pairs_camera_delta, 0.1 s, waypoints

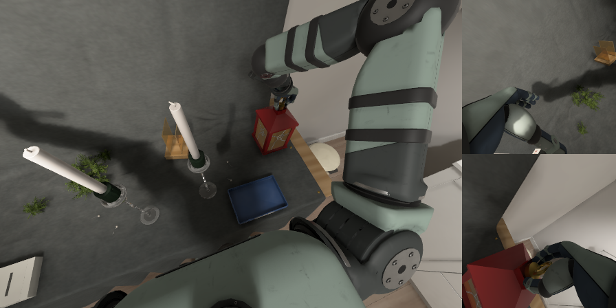R 185 -180 641, 0 52 86, 80 -52 31, 27, tips 13 20 104, 20 60 105, 5 58 105, -8 34 53. L -643 10 188, 0 51 86, 15 85 -51, 81, tips 13 10 103, 18 -89 104, 3 -90 105, -11 -90 102. Base. Head -20 59. Camera 687, 0 -51 -86

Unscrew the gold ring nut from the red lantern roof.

R: position x=+0 y=-1 z=-2 rotation rx=-0.3 ry=-0.1 rz=-0.1 grip=-15 thumb thumb_x=+1 thumb_y=+20 thumb_z=-6 index index_x=-1 index_y=-13 index_z=-3 middle middle_x=+0 middle_y=-9 middle_z=-3 ring ring_x=+0 ring_y=+1 ring_z=-3 | L: position x=+1 y=-1 z=+0 rotation rx=-0.3 ry=-0.5 rz=-0.5 thumb thumb_x=+0 thumb_y=+0 thumb_z=+0 | base forward=+0 left=+0 turn_left=+0.0 | head pan=+0.3 tilt=-0.1
